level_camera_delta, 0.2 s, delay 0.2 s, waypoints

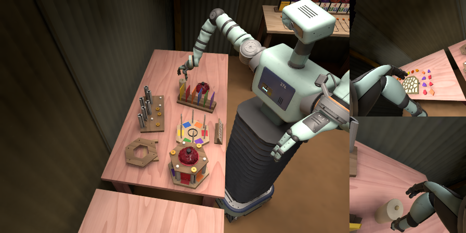R 24 1003 1251, 0 100 0, -60 0 80, 66, tips 13 0 105, 20 79 105, 5 78 105. L 266 459 291, 0 100 0, 90 0 44, 81, tips 13 10 103, 18 -89 104, 3 -90 105. Base. Camera 1987, -3 76 66, 100 3 0

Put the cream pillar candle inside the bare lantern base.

R501511499500500500499t500500500i500499500m500500500 L502499498500500500500 B500500501
